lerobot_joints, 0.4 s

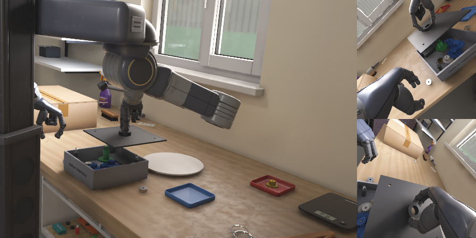R joints 36 69 -90 112 44 -72 48, 450 -33 156, 0 0 -100, 87 49 0, 34, tips 15 23 124, 24 72 125, 6 72 125, -10 43 55, -22 42 51. L joints 92 16 -76 122 42 -94 -32, 380 226 110, 0 1 -100, -82 57 1, 37, tips 15 -21 124, 24 -73 125, 6 -72 126, -10 -40 66, -21 -39 60. Torso joints 551. Base. Camera -739 -602 523, 93 29 -23, 32 -94 9
{"right_j1.pos": 36.2, "right_j2.pos": 69.1, "right_j3.pos": -89.6, "right_j4.pos": 112.2, "right_j5.pos": 43.5, "right_j6.pos": -72.1, "right_j7.pos": 47.7, "right_grip.pos": 35, "right_thumb_x.pos": 15.2, "right_thumb_y.pos": 22.8, "right_thumb_z.pos": 124.1, "right_index_x.pos": 23.6, "right_index_y.pos": 71.9, "right_index_z.pos": 125.3, "right_middle_x.pos": 5.9, "right_middle_y.pos": 71.6, "right_middle_z.pos": 125.2, "right_ring_x.pos": -10.0, "right_ring_y.pos": 43.2, "right_ring_z.pos": 55.4, "right_little_x.pos": -21.9, "right_little_y.pos": 41.9, "right_little_z.pos": 50.5, "left_j1.pos": 91.5, "left_j2.pos": 16.4, "left_j3.pos": -76.1, "left_j4.pos": 122.3, "left_j5.pos": 41.7, "left_j6.pos": -94.4, "left_j7.pos": -31.7, "left_grip.pos": 38, "left_thumb_x.pos": 15.2, "left_thumb_y.pos": -21.0, "left_thumb_z.pos": 124.2, "left_index_x.pos": 24.1, "left_index_y.pos": -72.7, "left_index_z.pos": 125.4, "left_middle_x.pos": 6.5, "left_middle_y.pos": -72.4, "left_middle_z.pos": 125.6, "left_ring_x.pos": -9.5, "left_ring_y.pos": -40.3, "left_ring_z.pos": 65.8, "left_little_x.pos": -20.9, "left_little_y.pos": -38.9, "left_little_z.pos": 59.9, "t1.pos": 551.4, "forward.pos": 0.0, "left.pos": 0.0, "turn_left.pos": 0.0}

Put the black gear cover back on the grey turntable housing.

{"right_j1.pos": 27.8, "right_j2.pos": 64.9, "right_j3.pos": -94.3, "right_j4.pos": 116.0, "right_j5.pos": 33.5, "right_j6.pos": -77.9, "right_j7.pos": 60.1, "right_grip.pos": 20, "right_thumb_x.pos": 17.9, "right_thumb_y.pos": 48.5, "right_thumb_z.pos": 116.1, "right_index_x.pos": 22.1, "right_index_y.pos": 57.3, "right_index_z.pos": 121.7, "right_middle_x.pos": 5.9, "right_middle_y.pos": 60.3, "right_middle_z.pos": 121.7, "right_ring_x.pos": -10.2, "right_ring_y.pos": 43.5, "right_ring_z.pos": 55.2, "right_little_x.pos": -21.5, "right_little_y.pos": 41.9, "right_little_z.pos": 50.5, "left_j1.pos": 91.4, "left_j2.pos": 16.5, "left_j3.pos": -76.1, "left_j4.pos": 122.4, "left_j5.pos": 41.7, "left_j6.pos": -94.4, "left_j7.pos": -31.6, "left_grip.pos": 38, "left_thumb_x.pos": 15.0, "left_thumb_y.pos": -20.8, "left_thumb_z.pos": 124.7, "left_index_x.pos": 24.2, "left_index_y.pos": -72.7, "left_index_z.pos": 125.4, "left_middle_x.pos": 6.5, "left_middle_y.pos": -72.2, "left_middle_z.pos": 125.6, "left_ring_x.pos": -9.5, "left_ring_y.pos": -40.3, "left_ring_z.pos": 65.4, "left_little_x.pos": -20.7, "left_little_y.pos": -38.9, "left_little_z.pos": 59.9, "t1.pos": 550.9, "forward.pos": 0.0, "left.pos": 0.1, "turn_left.pos": 0.0}
